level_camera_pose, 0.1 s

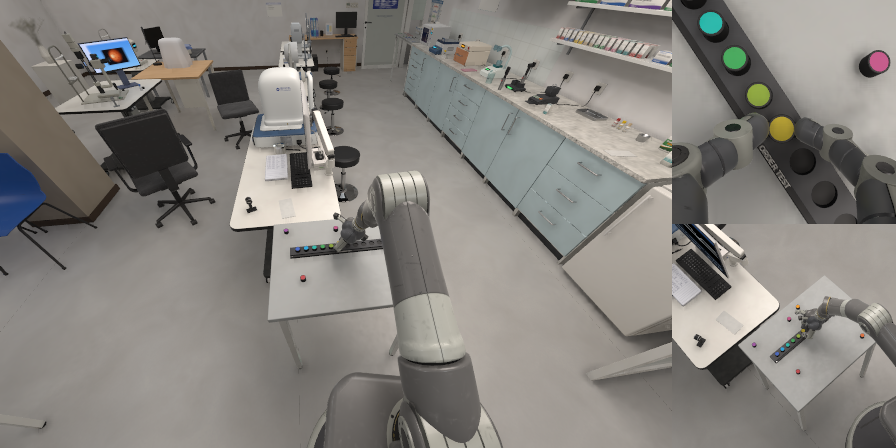R 19 845 714, -39 88 26, 48 -5 88, 20, tips 0 -24 176, 30 101 174, 0 19 177, -30 111 168. Camera 898, 0 72 70, 100 0 0
R505711429461588526548495588020t500500500i500500500m500500500r500500500

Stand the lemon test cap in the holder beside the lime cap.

R505712429460588526548495587005t500504499m500494498r500501499
